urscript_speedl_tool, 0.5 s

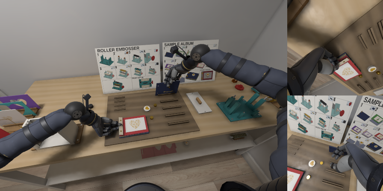R 134 408 489, -38 88 -28, -7 28 96, 18, tips 15 30 125, 24 63 125, 6 63 126, -10 41 66, -21 40 59. L -130 531 301, 91 39 15, 39 -92 9, 0, tips 15 -40 124, 23 -52 126, 6 -52 125, -10 -43 56, -22 -41 51. Base. Head -10 46. Camera 574, 0 72 70, 100 0 0

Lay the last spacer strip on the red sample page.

speedl(in_tool([-0.127, 0.130, -0.098, -0.32, 0.00, -0.30]), a=5) # right
rq_move(208) # right
set_thumb([0.000, 0.000, 0.000]) # right
set_index([0.000, 0.000, 0.000]) # right
set_middle([0.000, 0.000, 0.000]) # right
set_ring([0.000, 0.000, 0.000]) # right
set_little([0.000, 0.000, 0.000]) # right
speedl(in_tool([0.001, -0.002, 0.000, 0.00, 0.00, 0.00]), a=5) # left
rq_move(255) # left
set_thumb([0.000, 0.000, 0.000]) # left
set_index([0.000, 0.000, 0.000]) # left
set_middle([0.000, 0.000, 0.000]) # left
set_ring([0.000, 0.000, 0.000]) # left
set_little([0.000, 0.000, 0.000]) # left
set_base([0.000, 0.000, 0.000])
set_head([0.00, 0.00])
